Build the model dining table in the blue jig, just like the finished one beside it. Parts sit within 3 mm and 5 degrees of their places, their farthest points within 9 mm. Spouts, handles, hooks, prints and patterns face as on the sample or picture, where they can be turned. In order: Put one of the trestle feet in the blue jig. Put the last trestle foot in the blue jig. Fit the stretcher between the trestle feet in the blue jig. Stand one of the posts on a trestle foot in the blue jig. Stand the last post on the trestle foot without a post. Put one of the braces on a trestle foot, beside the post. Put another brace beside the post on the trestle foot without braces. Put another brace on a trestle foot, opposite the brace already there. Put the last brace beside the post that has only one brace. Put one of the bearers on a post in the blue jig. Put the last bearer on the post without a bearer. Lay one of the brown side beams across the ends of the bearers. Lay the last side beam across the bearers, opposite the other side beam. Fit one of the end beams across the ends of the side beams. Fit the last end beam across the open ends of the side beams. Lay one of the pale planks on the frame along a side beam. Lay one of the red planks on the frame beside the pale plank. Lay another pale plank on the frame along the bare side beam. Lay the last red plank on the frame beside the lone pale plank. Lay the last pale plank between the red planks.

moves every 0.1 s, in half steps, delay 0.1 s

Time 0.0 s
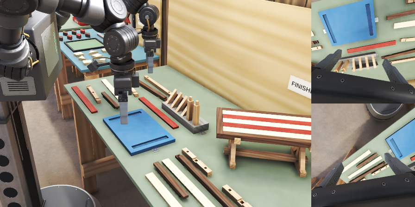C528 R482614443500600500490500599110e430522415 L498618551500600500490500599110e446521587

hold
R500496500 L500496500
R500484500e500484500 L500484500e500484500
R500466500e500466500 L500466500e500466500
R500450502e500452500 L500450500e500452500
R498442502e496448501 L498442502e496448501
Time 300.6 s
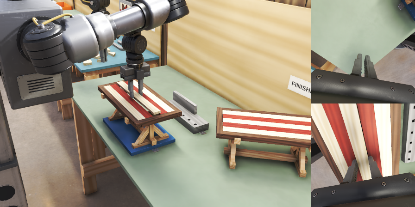C528 R485640526501600498586500551029e515543483 L439634613500600500450500413009e385545631

R497502504
hold
R500502500502500500500
R500502498504500503500
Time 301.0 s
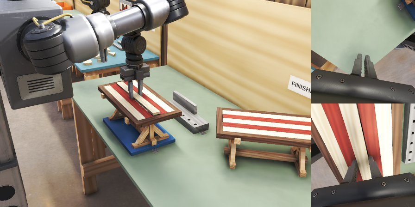C528 R484641526501600498586500551029e514543483 L439634613500600500450500413009e385545631

hold
hold
hold
R500500498
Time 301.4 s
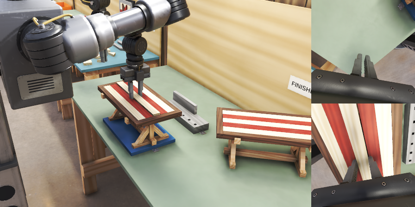C528 R485641526500600499586500551029e515544482 L439634613500600500450500413009e385545631

hold
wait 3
R500498498
hold
hold
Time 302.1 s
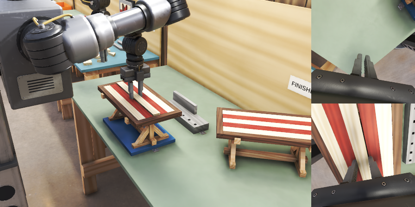C528 R485641526500600499586500551029e516544482 L439634613500600500450500413009e385545631

hold
R500500500500500500510
R500500500500500500509
hold
hold
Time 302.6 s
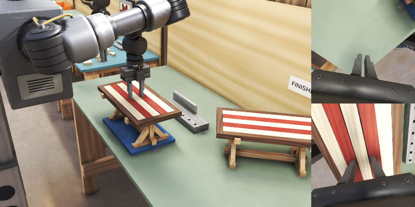C528 R485641526500600499586500551038e516544482 L439634613500600500450500413009e385545631

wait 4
R500490498
R503480496500500500512
R508474487500502500500
R515476474500504500500
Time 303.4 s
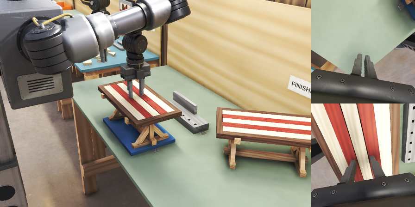C528 R485639525500600499586500551039e516542481 L439634613500600500450500413009e385545631

R529484455500508500500
R543492435500512500500
R554496417500516500500
R562498406500518500500
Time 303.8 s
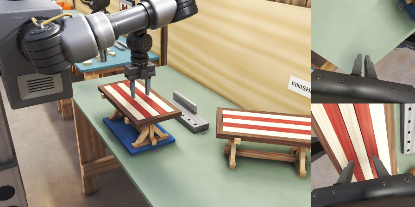C528 R491636516500600499589500545050e521540473 L438634613501600500450500413009e385545631

R563498402500518500500e545492392
R564498400500518500500e537492389
R563496402500518500500e532494384
R563496404500518500500e526498381
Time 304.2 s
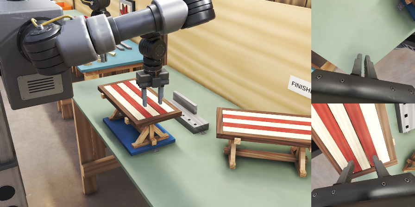C528 R504635497500600500594500534050e529538453 L439634613500600500450500413009e385545631

R563498402500518500500e518500381
R563498402500518500500e510502382
R563496402500518500500e502502380
R563496402500518500500e494502383
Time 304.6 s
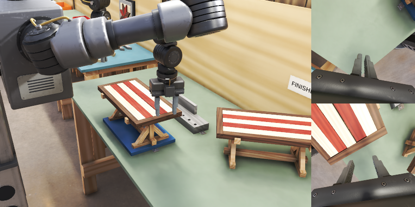C528 R518635475500600500598500521050e533539423 L439634613500600500450500413009e385545631

R563498404498518500500
R563498404498518500500
R557498411500516500500
R552498420500516500500
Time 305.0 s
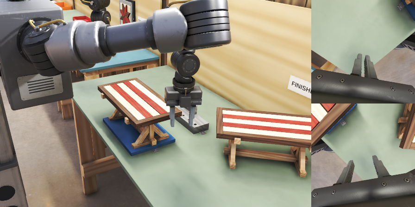C528 R530634457500600500600500509050e530540401 L439634613501600500450500413009e385545631

R543498435500512500500
R534498449498510500500
R522498468
R514498480498504498500
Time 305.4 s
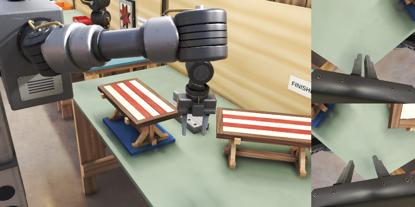C528 R536634446500600500600500502050e527542392 L439634613501600500450501413009e385545631

R506498491500502498500
hold
hold
hold
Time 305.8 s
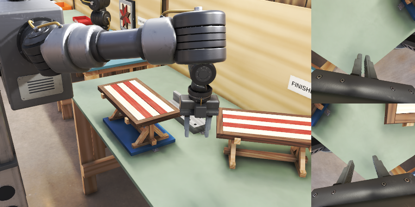C528 R537634445500600500600500501050e526542389 L439634613500600500450500413009e385545631

hold
hold
hold
R500500502
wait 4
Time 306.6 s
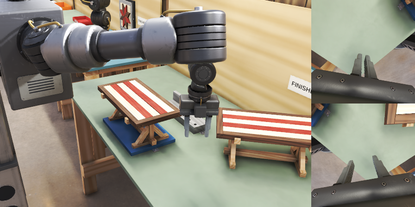C528 R537634445500600500600500501050e527542390 L439634613500600500450500413009e385545631

hold
hold
hold
hold
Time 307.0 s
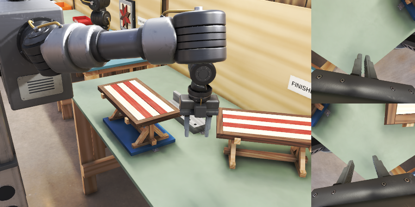C528 R537634445500600500600500501050e527542390 L439634613500600500450500413009e385545631

hold
hold
hold
hold
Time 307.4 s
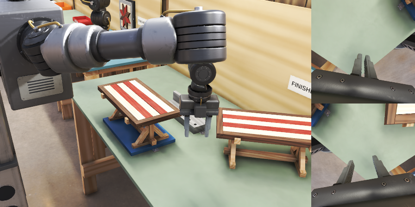C528 R537634445500600500600500501050e527542390 L439634613500600500450500413009e385545631

done
